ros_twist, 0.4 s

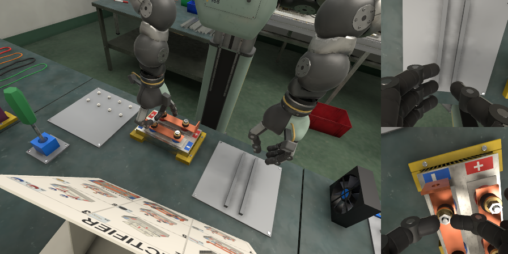R 542 -46 77, -1 0 -100, -99 17 1, 11, tips 0 -14 129, 23 78 145, 0 14 131, -23 79 145. L 525 281 138, 1 -2 -100, 6 -100 2, 14, tips 0 16 145, 23 -15 146, 0 -15 147, -23 -15 146. Base. Camera 903 200 517, -66 -23 -72, -44 89 12

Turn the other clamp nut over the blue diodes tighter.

right_twist: {linear: {x: 0.002, y: -0.035, z: 0.092}, angular: {x: 0.00, y: 0.00, z: 0.00}}
right_gripper: {position: 0.015}
right_thumb: {thumb_x: 0.000, thumb_y: -0.003, thumb_z: 0.000}
right_index: {index_x: 0.000, index_y: 0.043, index_z: -0.026}
right_middle: {middle_x: 0.000, middle_y: 0.000, middle_z: 0.000}
right_ring: {ring_x: 0.000, ring_y: 0.044, ring_z: -0.027}
left_twist: {linear: {x: 0.000, y: 0.001, z: 0.000}, angular: {x: 0.00, y: 0.00, z: 0.00}}
left_gripper: {position: 0.014}
left_thumb: {thumb_x: 0.000, thumb_y: 0.000, thumb_z: 0.000}
left_index: {index_x: 0.000, index_y: 0.000, index_z: 0.000}
left_middle: {middle_x: 0.000, middle_y: 0.000, middle_z: 0.000}
left_ring: {ring_x: 0.000, ring_y: 0.000, ring_z: 0.000}
cmd_vel: {linear: {x: 0.000, y: 0.000}, angular: {z: 0.000}}
